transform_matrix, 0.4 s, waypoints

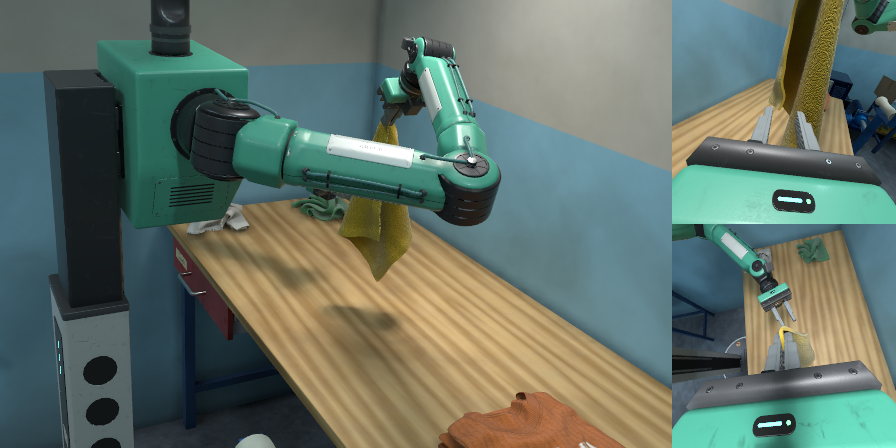R 521 -36 1295, 0 66 -75, 100 0 0, 3. L 524 76 1081, 33 -94 -10, -94 -33 0, 33. Base. Camera -349 -1418 1696, 45 81 -37, 89 -46 6
right matrix: -0.002 1.000 -0.001 0.521 0.754 0.002 0.657 -0.036 0.657 0.000 -0.754 1.295; gripper: 0.003
left matrix: 0.034 -0.943 0.330 0.524 -0.094 -0.332 -0.939 0.076 0.995 0.001 -0.100 1.081; gripper: 0.033
base: 0.000 0.000 0.000

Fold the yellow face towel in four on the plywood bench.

right matrix: -0.001 1.000 -0.001 0.522 0.754 0.001 0.657 -0.037 0.657 0.000 -0.754 1.295; gripper: 0.005
left matrix: 0.034 -0.943 0.331 0.537 -0.096 -0.333 -0.938 0.056 0.995 0.000 -0.102 1.078
